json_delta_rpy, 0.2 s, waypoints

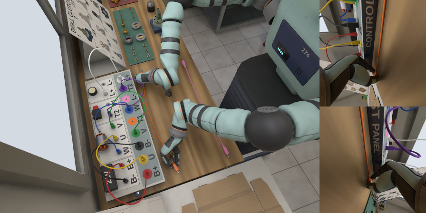R 582 -240 11, -13 -70 -71, 98 -18 0, 0, tips 12 31 104, 13 50 105, 6 37 56. L 577 170 11, -12 70 -71, -98 -18 -1, 0, tips 12 -32 104, 14 -51 106, 6 -37 56. Base. Camera 649 290 746, -11 -44 -89, -95 30 -3

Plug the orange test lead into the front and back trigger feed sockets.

{"right": {"position": {"x": -13.9, "y": -1.9, "z": 25.3}, "rotation": {"roll": 9.0, "pitch": -2.5, "yaw": -1.5}, "grip": 0.01, "thumb": {"thumb_x": 1.0, "thumb_y": 7.2, "thumb_z": -1.9}, "index": {"index_x": 1.1, "index_y": -7.8, "index_z": -2.1}, "middle": {"middle_x": 0.1, "middle_y": 1.1, "middle_z": -2.7}}, "left": {"position": {"x": -13.6, "y": -2.6, "z": 24.7}, "rotation": {"roll": -9.3, "pitch": -1.8, "yaw": 0.3}, "thumb": {"thumb_x": 1.0, "thumb_y": -5.8, "thumb_z": -1.9}, "index": {"index_x": 0.3, "index_y": 8.9, "index_z": -3.0}, "middle": {"middle_x": 0.0, "middle_y": 0.0, "middle_z": -2.1}}, "base": {"forward": -0.3, "left": 0.0, "turn_left": 0.0}}
